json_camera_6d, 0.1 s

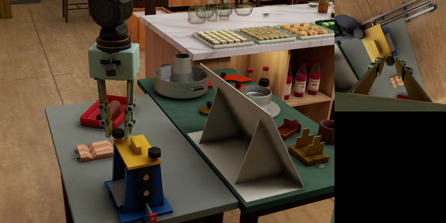R -139 48 1177, -1 90 43, -99 -7 13, 41. Base. Camera 756, 1 -90 -43
{"arm": {"position": [-0.139, 0.048, 1.177], "rotation": [-0.148, 0.425, -0.893, -0.989, -0.071, 0.131], "gripper": 0.041}, "base": [0.000, 0.000, 0.000]}

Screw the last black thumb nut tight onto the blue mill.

{"arm": {"position": [-0.139, 0.048, 1.177], "rotation": [0.216, 0.423, -0.880, -0.976, 0.086, -0.198], "gripper": 0.041}, "base": [0.000, 0.000, 0.000]}
